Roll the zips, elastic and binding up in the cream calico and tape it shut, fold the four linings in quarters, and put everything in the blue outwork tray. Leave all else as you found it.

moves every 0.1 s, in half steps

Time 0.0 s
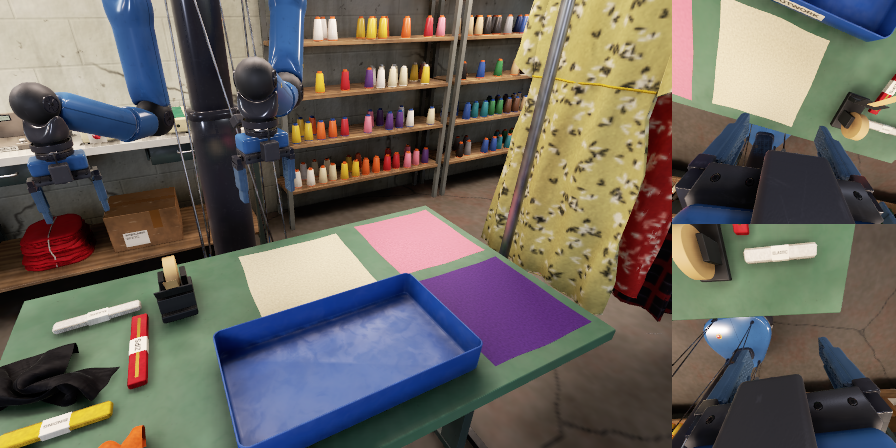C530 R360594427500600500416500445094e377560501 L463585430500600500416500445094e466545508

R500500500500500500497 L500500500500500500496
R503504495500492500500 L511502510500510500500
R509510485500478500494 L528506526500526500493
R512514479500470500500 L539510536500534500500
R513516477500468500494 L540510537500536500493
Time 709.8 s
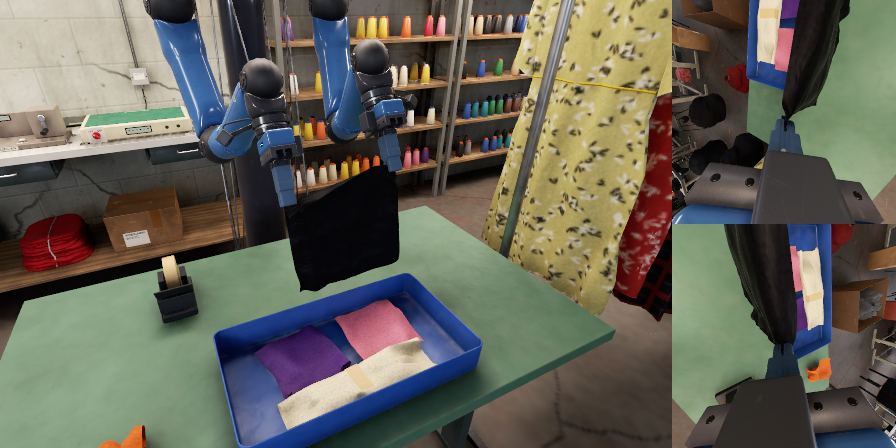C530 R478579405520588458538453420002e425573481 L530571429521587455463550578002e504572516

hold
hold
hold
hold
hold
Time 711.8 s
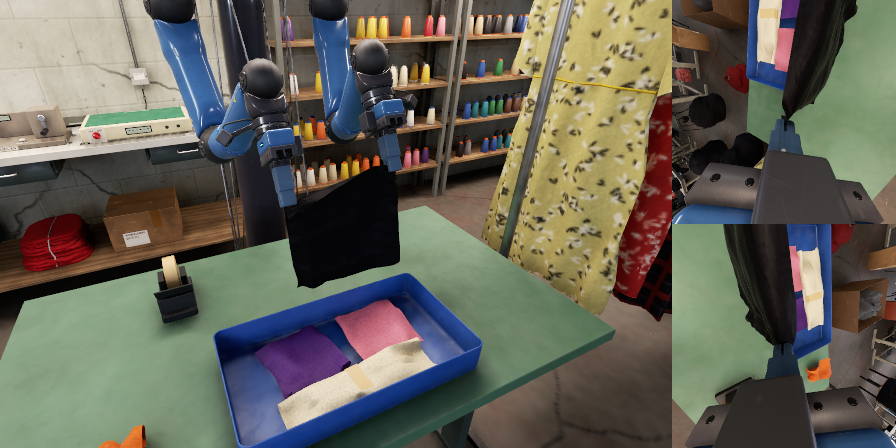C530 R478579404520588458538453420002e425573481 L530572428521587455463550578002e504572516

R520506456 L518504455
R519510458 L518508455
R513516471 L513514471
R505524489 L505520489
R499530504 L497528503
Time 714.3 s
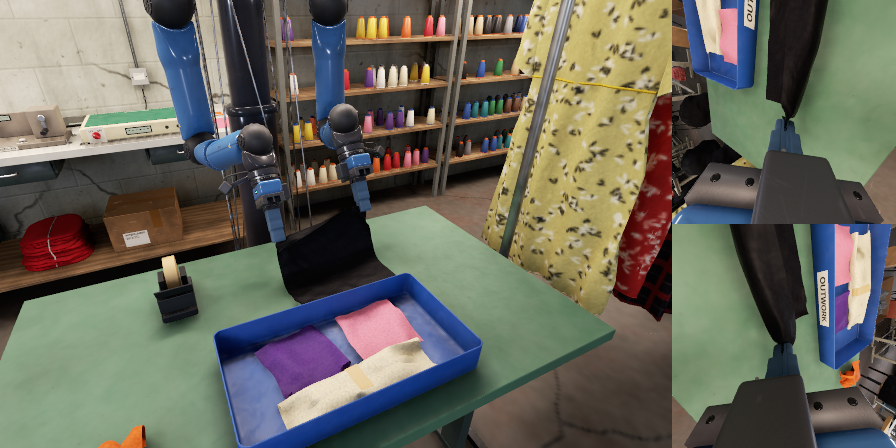C530 R467613428522585452536447423002e402584511 L517608455522585452464553577002e495585557

R487532529498500499500 L484538533498500499500
R486532527498500499500 L486538533496500499500
R486532525498500499500 L486536533
R488532526498500499500 L484536531498502499500
R490532526496498499500 L484538531496500499500
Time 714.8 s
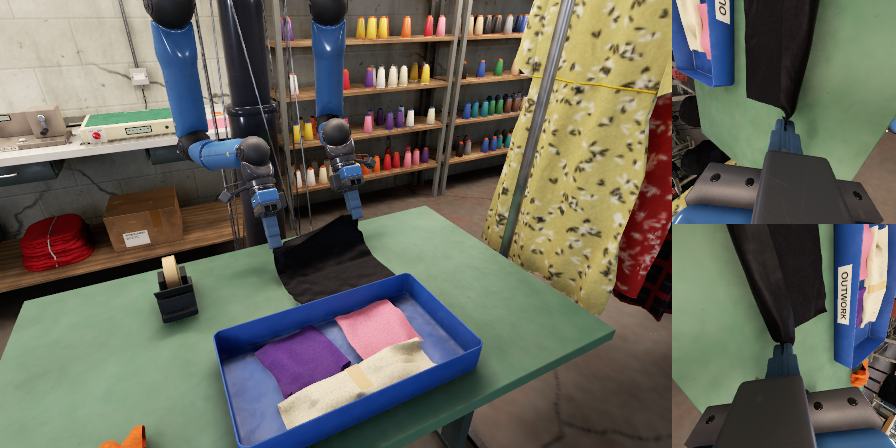C530 R463622435523584451535446424002e394585519 L513619464523584450465555576002e494584570

R488530526 L487538529496500499500
R489530524499500498500 L487536529496500499500
R491530522497500497500 L487536528496500499500
R492530520 L488536526496500499500
R490528520498500499500 L489532524494500498500
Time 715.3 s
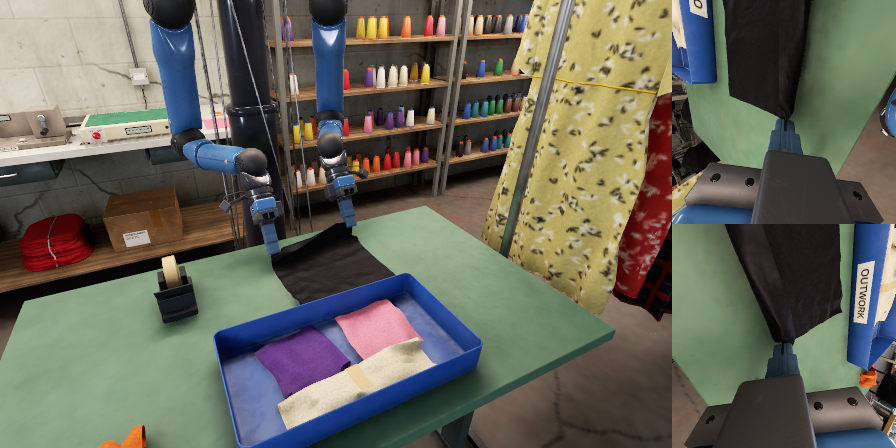C530 R461631441524582449535443426002e387584525 L509629472524581447465558574002e494583581

R491524516498500499500 L492530520
R493520515498500499500 L493526517497500497500
R494518513498500499500 L493522515497500497500
R495516511496500499500 L494520513496500499500
R496510505498500499500 L496512507
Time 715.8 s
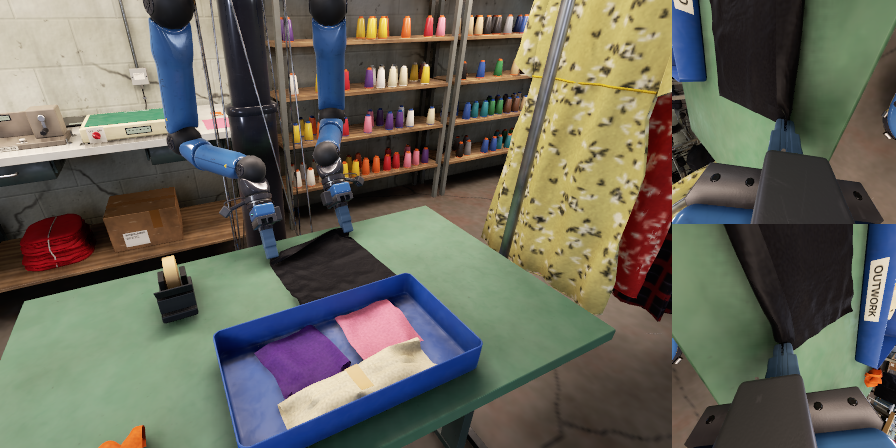C530 R459636445525581447534441427002e383583527 L507636476526579445466561572002e495581588

R499502502 L498504501498500499500
hold
hold
hold
hold
R500496500502500501510 L500496500502500501510
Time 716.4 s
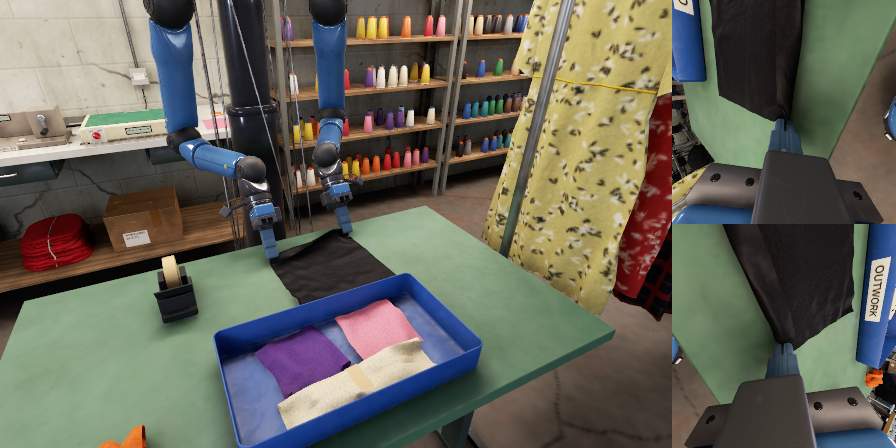C530 R459636445525581447534441427002e383583528 L507636476526579444467561571002e496581588

R500494500504500501514 L500492500504500501514
R500492500504500501500 L500492500504500501500
R501494498503500503522 L502494499504500501521
R501496498503500503500 L502494499503500503500
R500498500506500502500 L500496500505500504500
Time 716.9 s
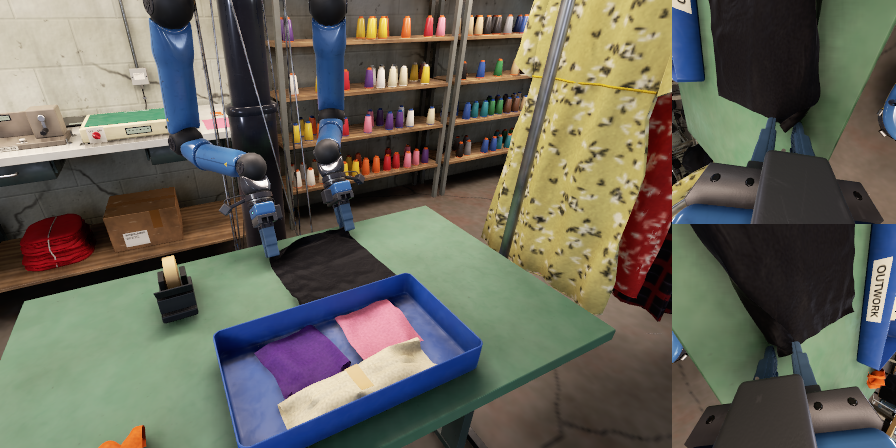C530 R459634445523583450535445424024e385583527 L507634476524581447465558574024e495581587

R500498500511500505500 L498500499513500506500
R501500498517500507500 L499502498520500508500
R501502498520500508500 L499502498522500509500
R500502500522500511500 L498502499522500511500
R498502506522500511500 L495504503524500511500
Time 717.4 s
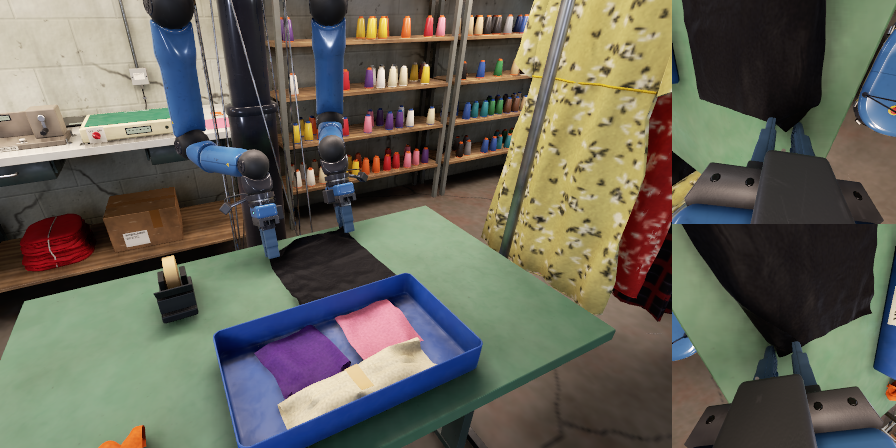C530 R459635445516592465539462416024e391584522 L507635475517591463461540583024e494583578

R497504510520500510500 L494504506524500511500
R494506513520500510500 L491504508522500511500
R493506515522500511500 L491504510522500509500
R493504517520500508500 L490504512522500509500
R492504519519500508500 L490504512520500510500
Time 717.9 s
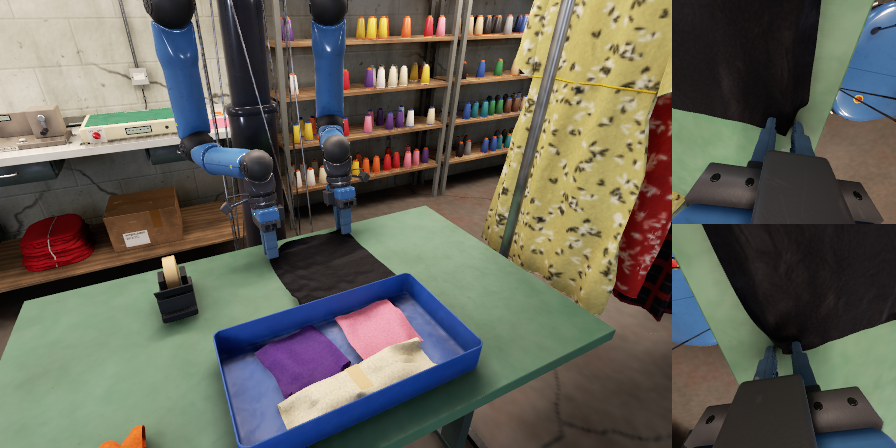C530 R457636449508598484542482411024e397585516 L504636478508598484458518589024e494584568

R492504519515500507500 L492504514515500507500
R490502520509500505500 L492504514509500505500
R489502524505500504500 L491502516505500504500
R488502526506500502500 L490502520506500502500
R486502525506500502500 L488502519506500502500
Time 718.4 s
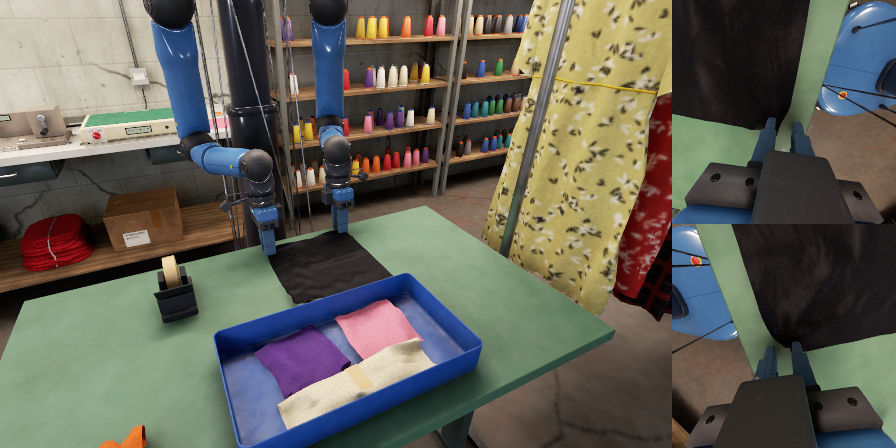C530 R454637455504600492542491410024e397585516 L502637482504600492458509590024e494585567

R487502523505500504500 L488502517506500502500
R489502522505500504500 L490500518506500502500
R490500520 L491500516503500503500
R491494516502500501500 L492494512
R494488513502500501503 L495488511502500501503
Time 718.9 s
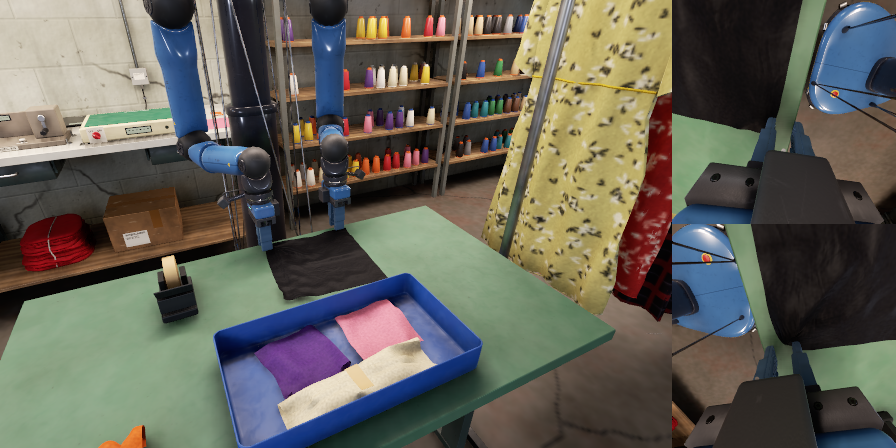C530 R451636460502600495542494410024e394585519 L499636486502600495458506591024e494584569

R497480510 L495482511
R496478507 L496478507500500500500
R496486505 L496486505
L499494502
hold
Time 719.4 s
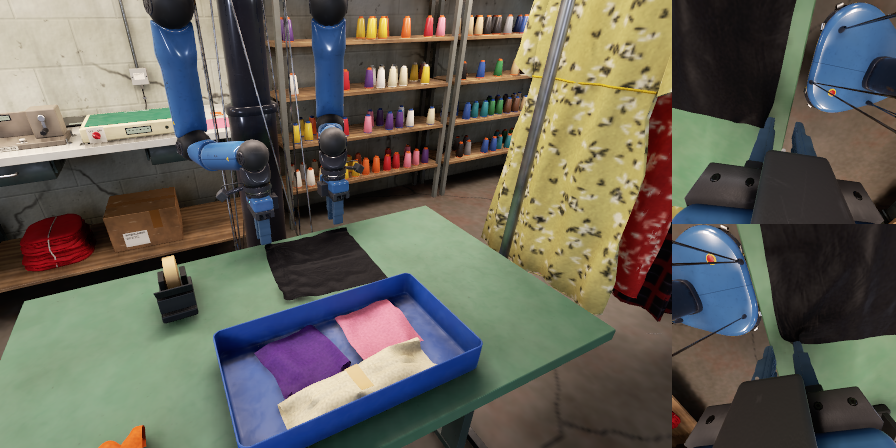C530 R451633461502600495542495410027e393585520 L499633488502600495458505591027e494584570

hold
hold
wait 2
R503488497500502500500 L501490482
R506476495502502501500 L504480466500500500503
R507474492504502501500 L506478460502502501500
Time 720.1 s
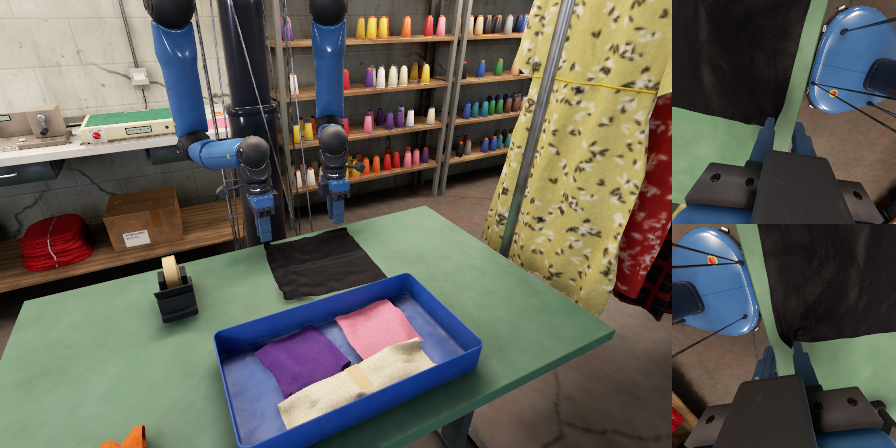C530 R452630461502600496542496409027e394585519 L499630483502600495458505591027e494585566

R507478490502502501503 L506480458502502501505
R507482490502502501500 L506482458
R509484490502502501500 L503486461
R510488488502502501500 L503490461500502500500
R510494488502504501500 L504492459502502501500
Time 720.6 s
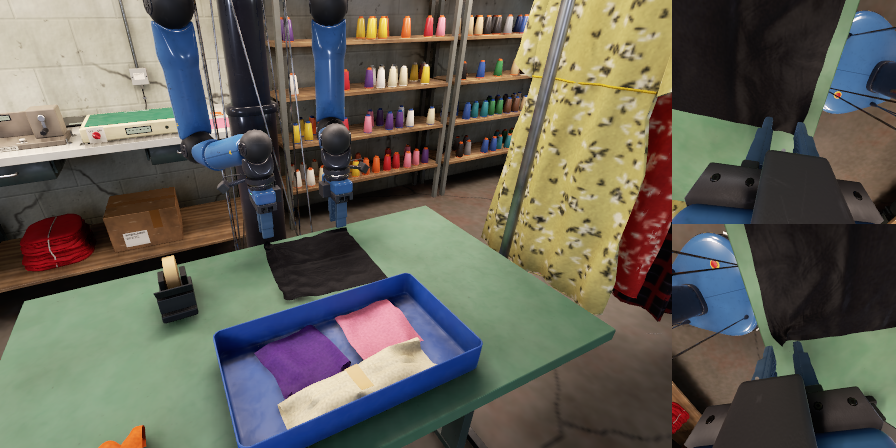C530 R454626458501600498540498408027e398585515 L501626472502600496459504591032e495584553

R513498485502504501500 L504496459
R513500483502502501500 L503500461502502501503
R513500483502502501500 L503500461
R516500482502502501500 L503500461500504500500
R517502480502504501500 L501502463500504500500
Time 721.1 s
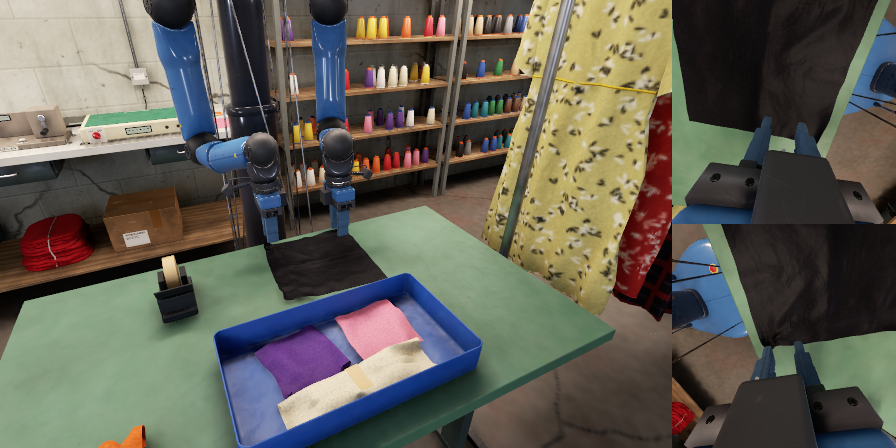C530 R458626453500600500537500407030e403584510 L501626461501600498462502592035e496582542

R517502480 L501504463502502501500
R510502486 L502508461502502501500
L502510461501502502500
L499510462501504502500
L500510466
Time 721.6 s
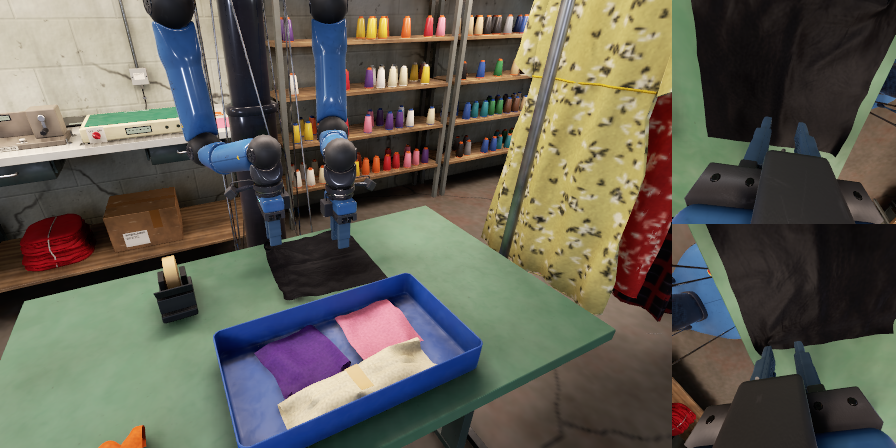C530 R460626450500600500536500407030e405584507 L502629450500600500464500593035e496579531

L500508479
hold
hold
hold
hold
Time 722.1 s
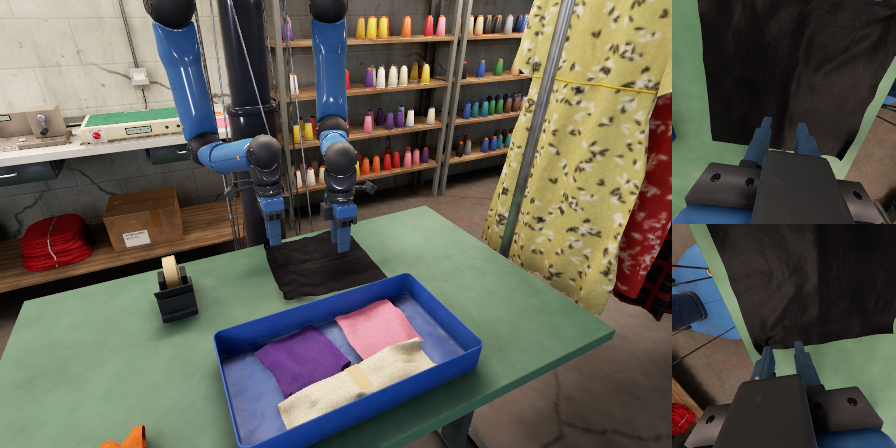C530 R460626451500600500536500407030e405584507 L502630449500600500464500593035e497578528

R505512504500504500495 L513508506
R513524506500508500500 L525516514
R513528506499510502500 L529518515500498500500
R511524505500510500500 L526516512
R506520506500508500495 L518514510
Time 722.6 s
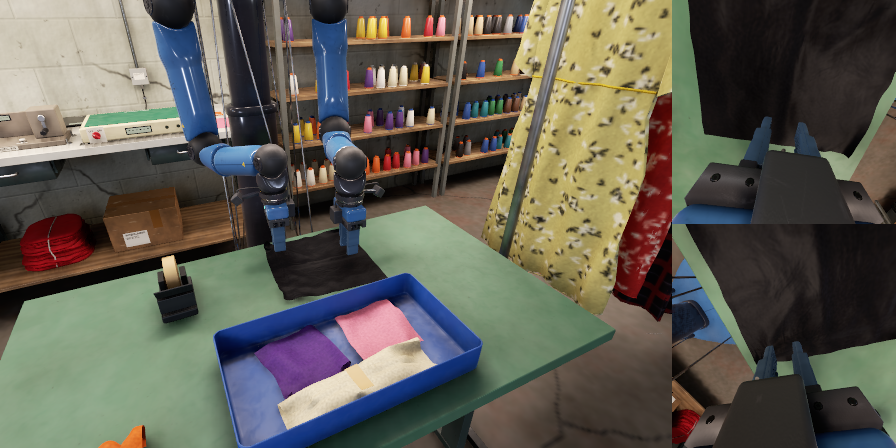C530 R463632452500600500529500404021e406584507 L508634452500600500463500593035e498579531

R505518504500508500500 L512514508
R501516502500506500495 L507512504500498500500
R499512502500504500500 L504512501
R497512503500504500495 L502510501
R496510505 L502510501
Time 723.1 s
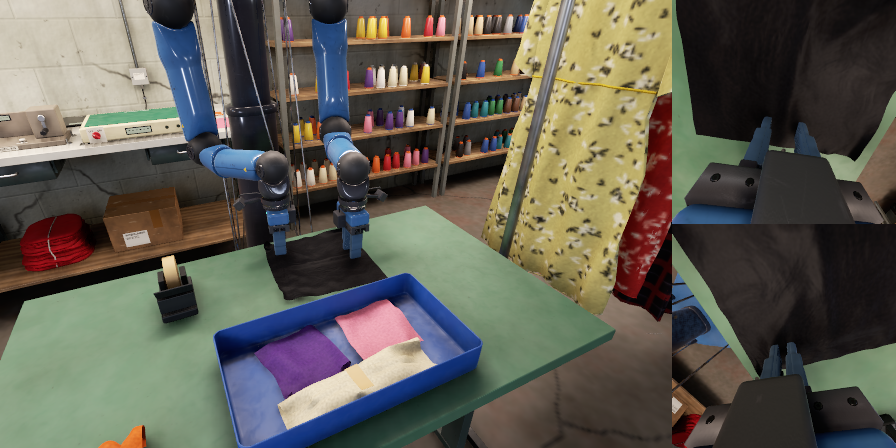C530 R463636453500600500524500403011e405584508 L509637452499600500462500593035e499579532

R496508505500502500497 L502508501
R496506505500502500500 L500506500
R491506508500502500497 L500504500
R484504512 L500504500501500498497
R481502513500500500507
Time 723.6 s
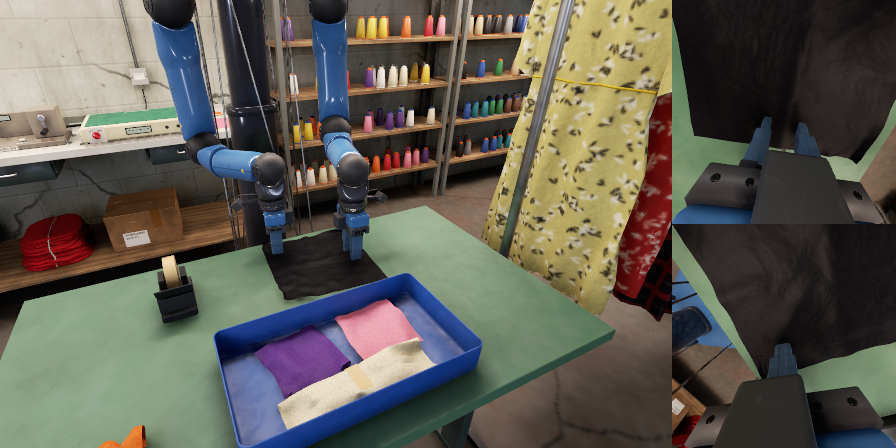C530 R460638455500600500522500403000e403584510 L510638452500600500462500593035e499579532

R479500514
R479500514 L500502500500500500509
R476500516
R476500516
R476500518
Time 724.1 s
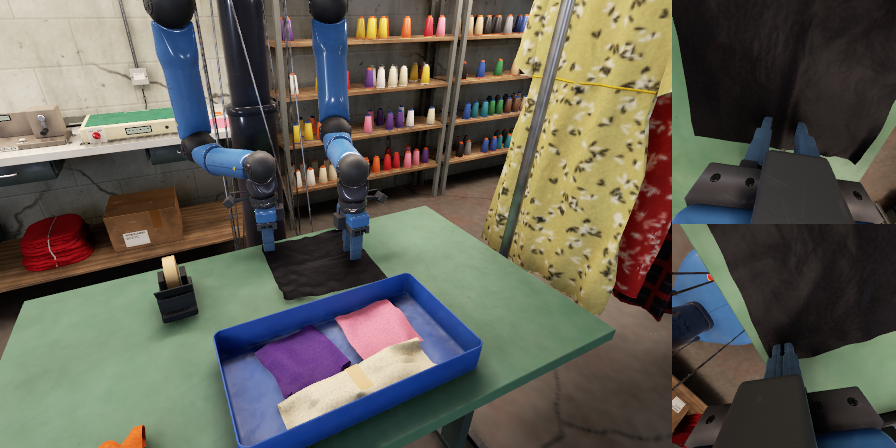C530 R454638459500600500523500403004e398585515 L510638452500600500462500593034e499579532

R478500518
R480500519
R483500516
R484500512
R487500509
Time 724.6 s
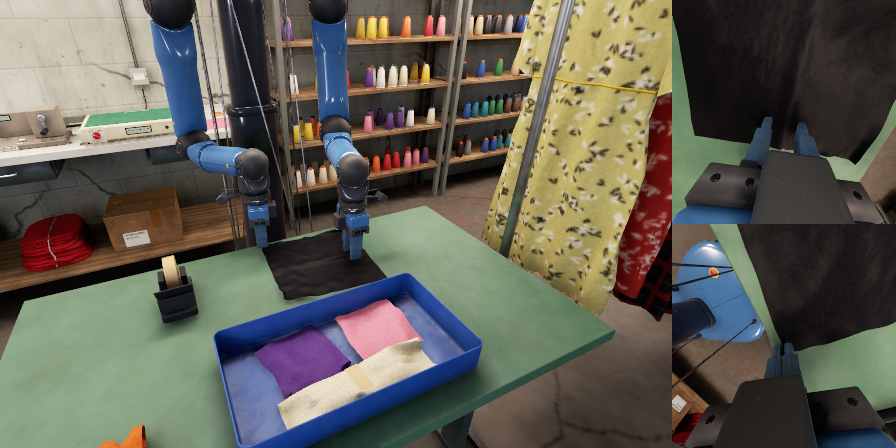C530 R448638464500600500523500403004e393585520 L510638452500600500462500593034e499579531

R489500507500500500505
R493494504500498500500
R495490503500496500508
R498486501500496500500
R498482499500496500505
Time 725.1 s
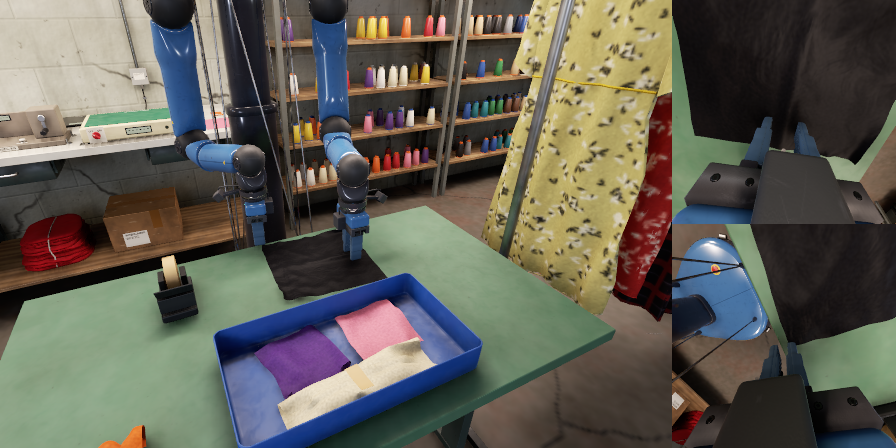C530 R447636465500600500525500403017e391584522 L510638452500600500462500593034e499579532

R501482496500494500500
R506484494500494500504
R512484487500494500500
R518484481500494500504
R524484476500492500500
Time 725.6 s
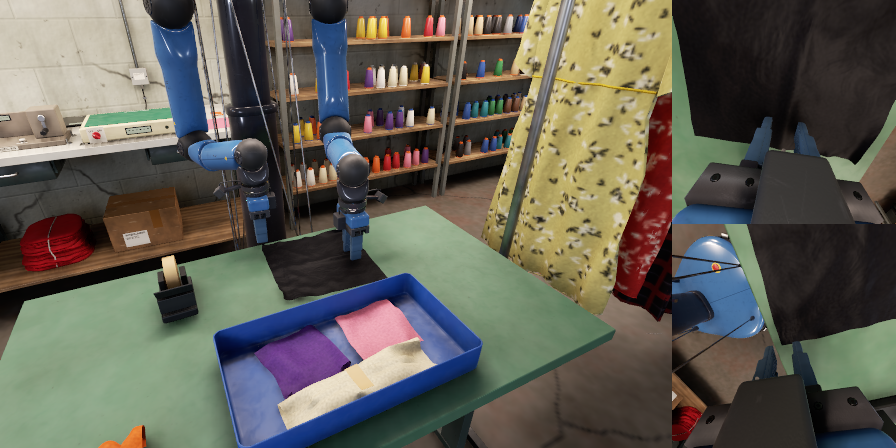C530 R450631461500600500531500405025e394585519 L510638452500600500462500593034e499579532

R528486471500492500505
R531486468500494500500
R531486466500494500500
R522490477
hold
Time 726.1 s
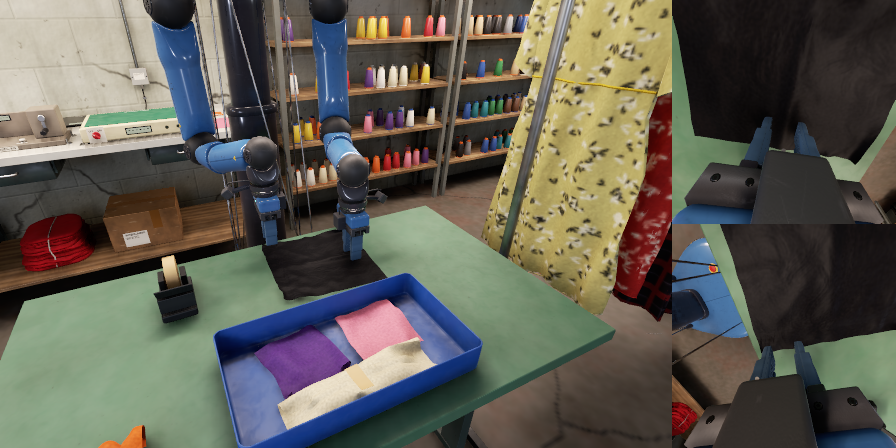C530 R457628454500600500536500407030e402584511 L510638452500600500462500593034e499579532

hold
hold
R512500483
R523500465500498500503
R526500462
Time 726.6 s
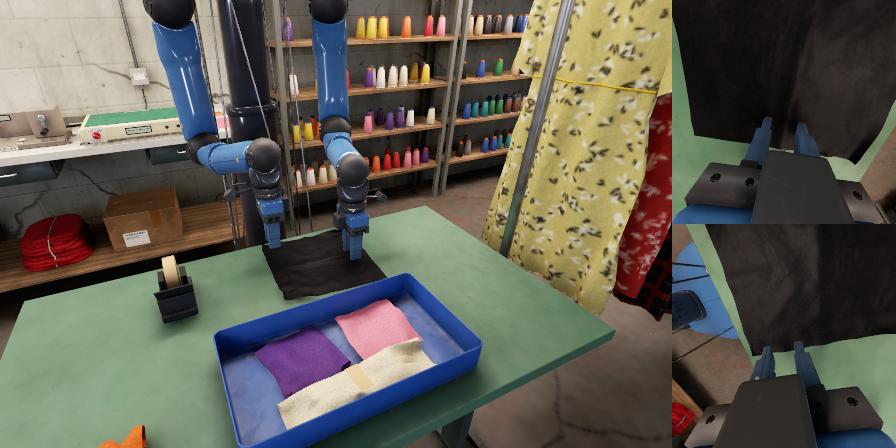C530 R460628449500600500536500407030e405584507 L510638452500600500462500593034e499579532

R525500466500498500504
R524500468
R522500469
R519502472
R516506476
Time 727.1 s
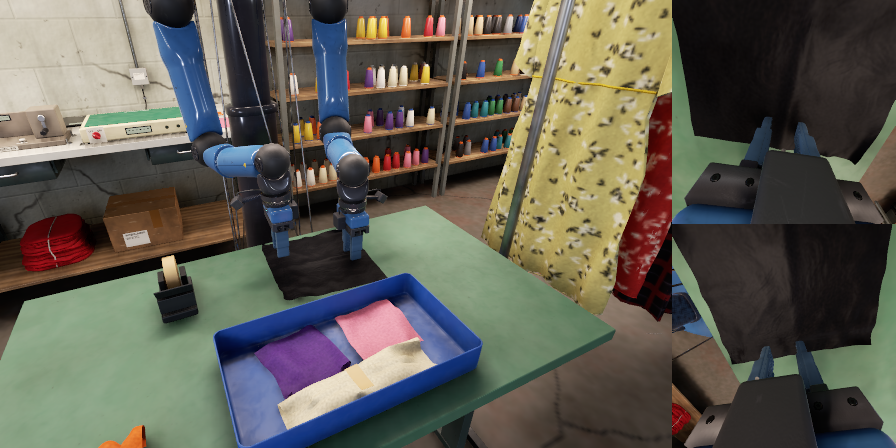C530 R466629441500600500537500407034e412582500 L510638452500600500462500593034e499579532

R515510477
R515514479
R514518481
R509520484
R505512489
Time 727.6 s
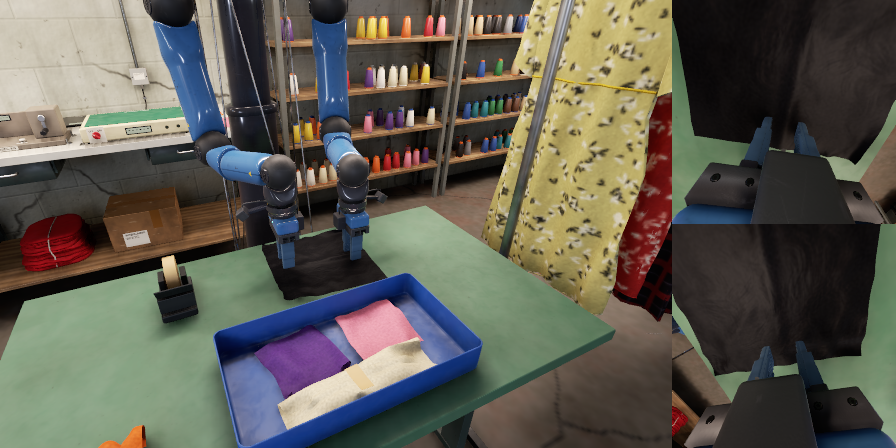C530 R469633436500600500537500407034e416580495 L510638452500600500462500593034e499579532

hold
hold
hold
R499508502
R498516501
R497516503
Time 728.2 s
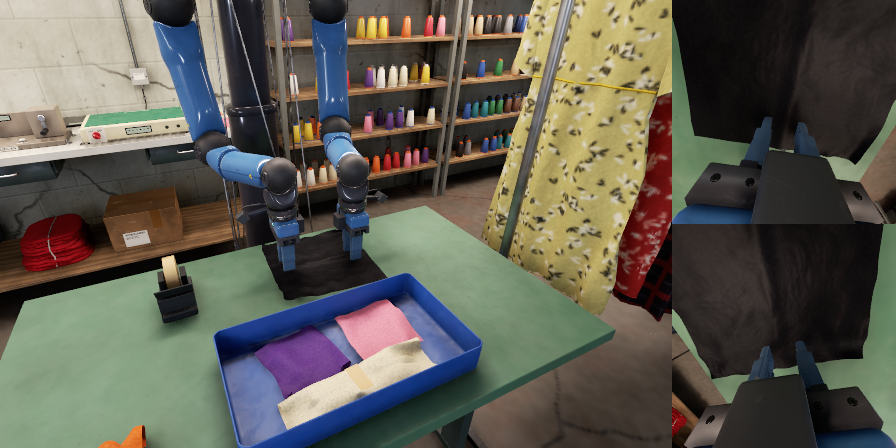C530 R469635436500600500537500407034e416580495 L510638452500600500462500593034e499579532

R498514501
R500512500
R500508500
R500506500
R500506500
